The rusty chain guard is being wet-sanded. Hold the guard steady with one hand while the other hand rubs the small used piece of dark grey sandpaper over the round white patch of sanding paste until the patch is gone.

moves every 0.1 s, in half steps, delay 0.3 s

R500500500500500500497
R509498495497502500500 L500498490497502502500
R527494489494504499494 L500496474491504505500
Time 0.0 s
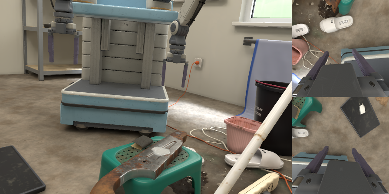C514 R421529479500600500400500501080e421393488 L533550515500600500400500502080e551422483

R550488479489508499500 L501492453483508508500
R570482470483510498493 L502486438477510510500
R587478462478514495500 L503480423471514512500
R601474456475516491494 L506474414470516514500
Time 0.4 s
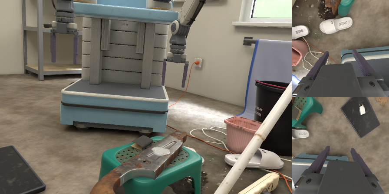C514 R423529478500600498400500503071e422392488 L533549513499600498400499503080e551421484

R608472453474520490500 L507468413467518513500
R612472452474522487493 L510462416467520513500
R612472452474524483500 L512458422469522512500
R614472454474524480494 L514456428470522511500
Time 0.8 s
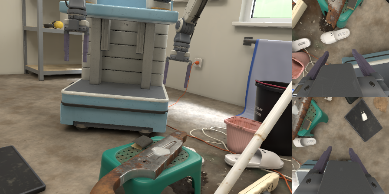C514 R437526472502599487401503510058e431390491 L534546501492598484401493511080e554417487

R614470454474524477500 L516454436471524508500
R615470452476526476493 L518452442472524507500
R615468452476526473500 L522448450474524505500
R615468452478528472493 L524448456475526504500
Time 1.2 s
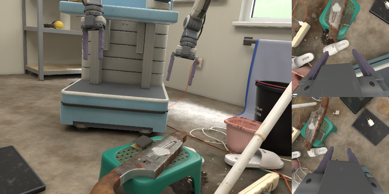C514 R454521465508596473403514521045e442388496 L535540489483593469403490524080e558410493

R614470454478528469500 L526448465476526501500
R614470454478528466496 L525448470477528500500
R608472456481526466500 L525452477479526499500
R599472460484524467497 L524456486483524498500
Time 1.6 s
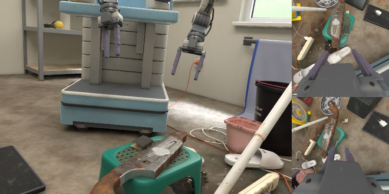C514 R472516457516590459410530532031e451388500 L539532481475588459408492538080e561404499

R582476468488520471500 L522464493488520497500
R566480474490518477500 L518472496490516497500
R545486483493512485500 L514480499494512499500
R525492490
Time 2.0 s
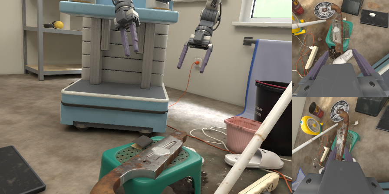C514 R489512450524581447423549541024e458390503 L543524477470583453414497551080e563399505

hold
hold
R502500499499500498500 L500500500
hold
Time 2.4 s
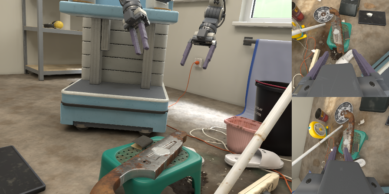C514 R496510448527577443430557543024e462392504 L545521477467582453418500557080e564396509

R500500500
hold
hold
R500506500 L500506500
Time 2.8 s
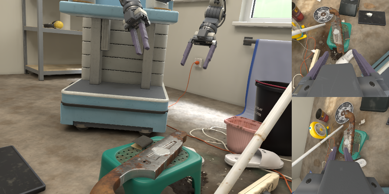C514 R496510448528577442430557543024e462392504 L545521477467582453418500557080e564396509

R500514500e500514500 L500514500e499514498
R500528500e500526500 L500526500e497526500
R500540500e498540501 L500538500e496538501
R500550500e498550501 L500550500e497550500
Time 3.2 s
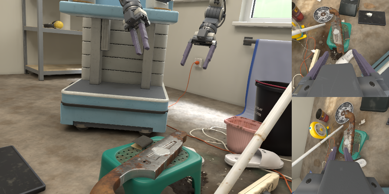C514 R496510448528577442430557543024e462392504 L545522477467582453418499557080e564396509

R500560500e502560499 L500562500e500560497
R500570500e503568495 L500572500e505572493
R500568500e503566495 L500568500e503568495
R500564500e502562496 L500564500e502564496
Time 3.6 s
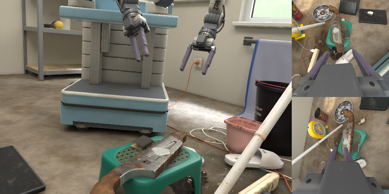C514 R496517448528577442430557543024e462398504 L545528477467582453418500557080e564401509

R500558500e500558500 L500558500e499558498
R500558500e500558500 L500558500e499558498
R500556500e498556501 L500556500e497556500
R500556500e498556501 L500556500e498556501
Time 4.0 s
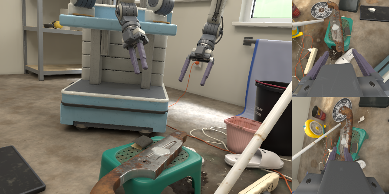C514 R496527448528577442430557543024e463408503 L545539477467582453418500557080e565412508

R500558500e500558500 L498558501e500558500
R500558500e500556500 L498558501e500556500
R500558500e500558500 L498558501e500558500
R500558500e500558500 L500560500e499558498
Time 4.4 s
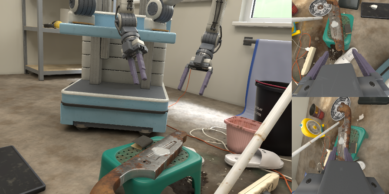C514 R496536448528577442430557543024e462417503 L545548477467582453418500557080e565421508

R500560500e500560500 L500560500e500560500
R500560500e500560500 L500560500e500560500
R500560500e500560500 L500560500e500558500
R500558500e500558500 L500558500e498558501
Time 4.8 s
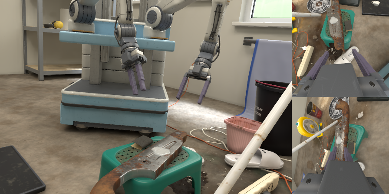C514 R496546448528577442430557543024e463426503 L545557477467582453418499557080e565430508

R500558500e500558500 L500558500e500558500
R500556500e498556501 L500556500e498554501
R500556500e498556501 L500556500e498556501
R500558500e500558500 L500558500e498558501
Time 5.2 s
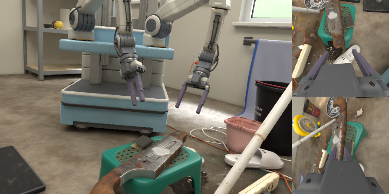C514 R496555448528577442430557543024e463436503 L545567477467582453418499557080e565440508

R498560501e500558500 L500558500e500558500
R498556501e498556501 L500556500e498556501
R500548500e497550505 L500548500e494548505
R500534500e495538507 L500536500e494536505
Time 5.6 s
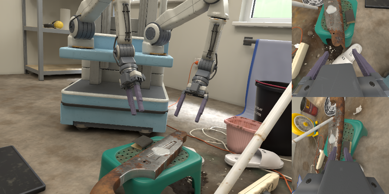C514 R496564448528577442430557543024e462445503 L545576477467582453418500557080e565449508

R500522500 L500522500
hold
hold
hold
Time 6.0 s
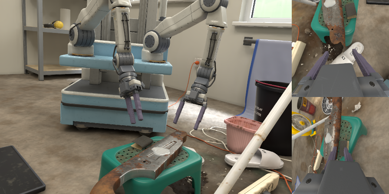C514 R496572448528577442430557543024e462453504 L545583477467582453418499557080e564457509

hold
hold
R498512501493500495500 L497502492
R496524501486500488500 L493504485
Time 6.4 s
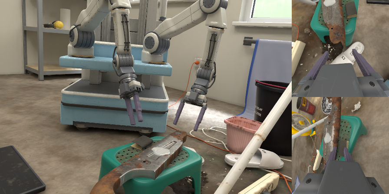C514 R496572448528577442430557543024e462454504 L545584477467582453418499557080e564458509

R494538502480500480500 L487506477
R498542501478500472500 L484508470
R501544502479500463500 L480508465
R506542501481500459500 L480510462
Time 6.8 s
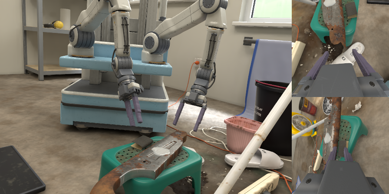C514 R496574448530574439432561541024e463456503 L544584476467582453418499557080e564458508

R508538501486498466500 L477510462
R512532499491498476500 L479512460499500498496
R517522492 L479512460
R519514488498500494500 L479512460500500500497
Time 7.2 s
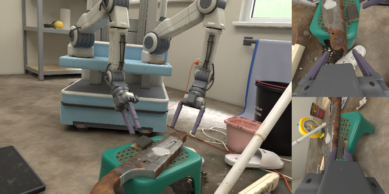C514 R496581448542560432445577533024e465468496 L541585471467582453418499557080e560460504

R520508487 L480512465500500500500
R519504488 L482510471
R515502490 L487510477
L492506483
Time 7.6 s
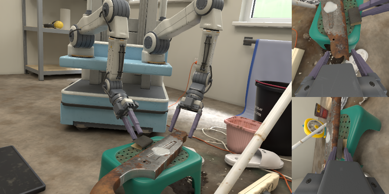C514 R498585447547554430451582530024e467477493 L538587464467582453418500557073e556462499

R506500498
L496502495
hold
hold
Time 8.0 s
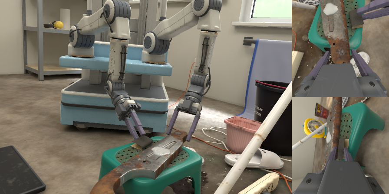C514 R501585445547554430451582530024e468478493 L536589461467582453418500557073e554463495

L500500500
hold
R500500500500500500497 L501500502500500500497
hold
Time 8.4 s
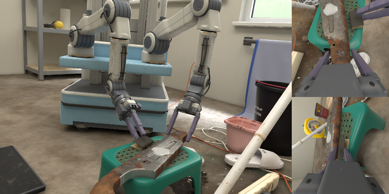C514 R501585445547554430451582530024e468477493 L536589460467582453418500557073e553463495

R500500500500500500497 L500500500500500500497
hold
R500500500500500500497 L500500500500500500497
hold
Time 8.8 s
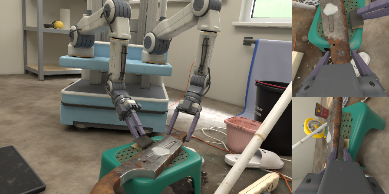C514 R501585445547554430451582530018e468477493 L536589460467582453418500557067e553463495

R500500500500500500497 L500500500500500500497
hold
R500500500500500500497
L500500500500500500496
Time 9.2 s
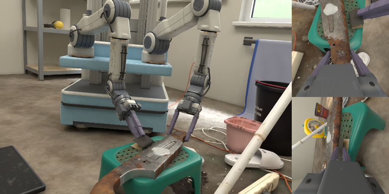C514 R501585445547554430451582530012e468477493 L536589460467582453418500557064e553464495

R500500500500500500497 L500500500500500500508
hold
hold
hold
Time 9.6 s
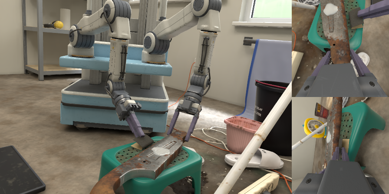C514 R501585445547554430451582530002e468477493 L536589460467582453417499556064e553464495

hold
hold
R500478497500498500497 L500500500499500498506
R502456493
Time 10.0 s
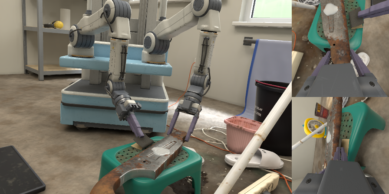C514 R501585445547554430451582530002e468477493 L536589460467582453417499556064e553464495

R509430475500496500500
R517420456500496500506
R530428428500494500500
R544444407500494500500
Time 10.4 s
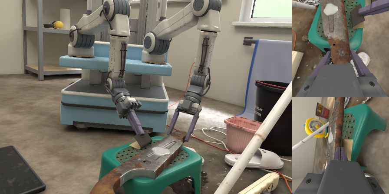C514 R501581445548554430451582530001e467475494 L536589460467582453417500556063e553464495

R556470403500494500500
R559490410
R556504433500496500500
R548510452
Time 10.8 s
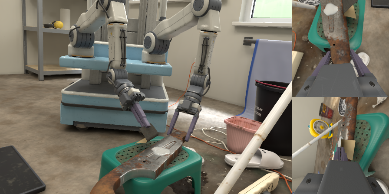C514 R506571434550554432450582529002e462466495 L536589460467582453417500556063e553464495

R533508474
R517506486500498500500
hold
R502500499
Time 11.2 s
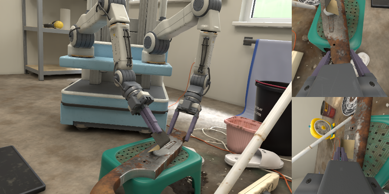C514 R515571423551554433450582528002e463471493 L536589460467582453417500556063e553463495

hold
hold
R497516502
R492530503
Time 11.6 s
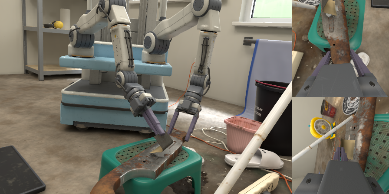C514 R516572422551554433450582527002e463472492 L536589460467582453417500556063e553463495

R489544506
R488544507
R489538506
R490532503
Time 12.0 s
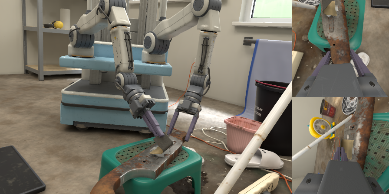C514 R516574422551554433450582528002e463474492 L536589460467582453417500556063e553463495

R489520486
R487512474
R498504484
R512502509
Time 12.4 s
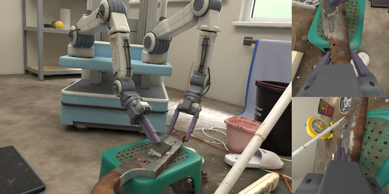C514 R514580423551554433450582527002e464478490 L536589460467582453417500556063e553463495

R525500531
R528500539
R514500517
R495500491
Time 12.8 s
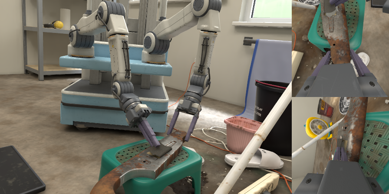C514 R514581421551554433450582527002e463480489 L536589460467582453417500556063e553463495

R477500467
R470500462
R479500486
R495500517
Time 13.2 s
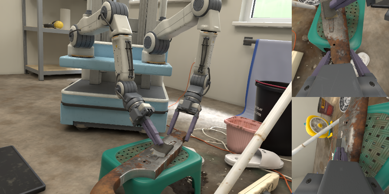C514 R516581424551554433450582527002e466480491 L536589460467582453417499556063e553463495

R508500542
R512500547
R500500523
R488498497
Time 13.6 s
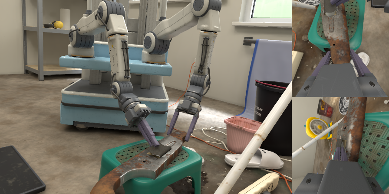C514 R513581422552554433450582527002e463480489 L536589460467582453417500556063e553463495

R485488484
R490474485
R499464493
R504460499501500502500
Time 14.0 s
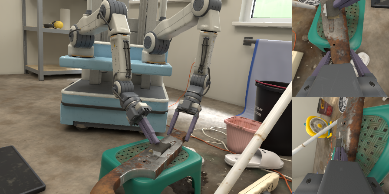C514 R513581425551554433450582528002e465479491 L536589460467582453417499556063e553463495

R504470502511498511500
R504480505520494522500
R501490504528492532500
R499494508531490536500
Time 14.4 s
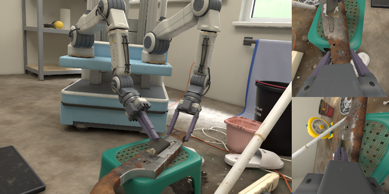C514 R512576424551554433449582528002e463475491 L536589460467582453417500556063e553463495

R498494507531492539500
R498494507529492541500
R497494505526492543500
R495494507525492544500
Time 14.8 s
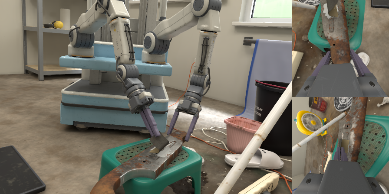C514 R513574425544571444436568536002e462469493 L536589460467582453417499556063e553463495

R494492505523494545500
R494492505520496545500
R495492504519498546500
R495492504516500546500
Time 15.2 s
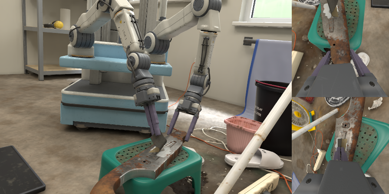C514 R512574426528586457421546541002e463467495 L536589460467582453417500556063e553463495

R497492502516502546500
R498492504512504544500
R500494503509506544500
R500496503505508539500
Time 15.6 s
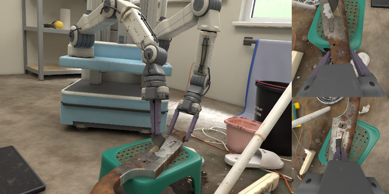C514 R512572426506594467412521543002e467472496 L536589460467582453417500556063e553463495

R498498501504508528500
hold
R498498501
hold
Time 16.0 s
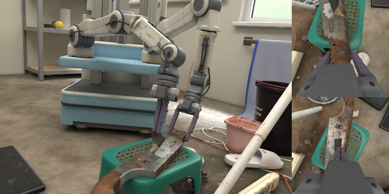C514 R512572427484595472411499546002e474486495 L536589460467582453417499556063e553463495

hold
hold
R510510497499500498500
R521520491496500495500
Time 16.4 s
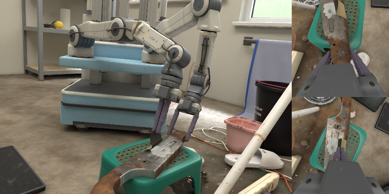C514 R512571427479594473412495548002e476493496 L536589460467582453417500556063e553463495

R530526486494500489500
R536524482488500481500
R537522479486500476500
R538522477485500471500
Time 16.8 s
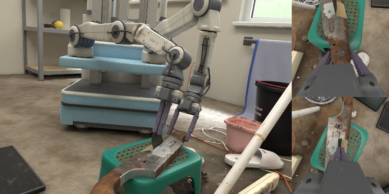C514 R514573426481594472412496548002e476496496 L536589460467582453417499556063e553463495

R536526474485500471500
R533528474485500471500
R529528475486498476500
R523526477488500479500
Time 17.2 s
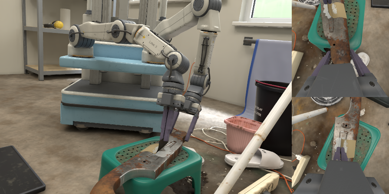C514 R519577423492593465413510548002e476495496 L536589460467582453417500556063e553463495

R514522479
R505516481497500492500
R500508484
hold
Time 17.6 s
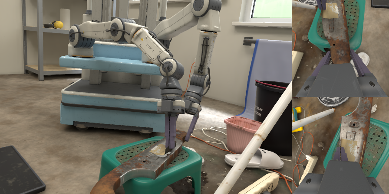C514 R524581419504591459415525546002e475494495 L536589460467582453417499556063e553463495

R500502497
hold
hold
R491504482
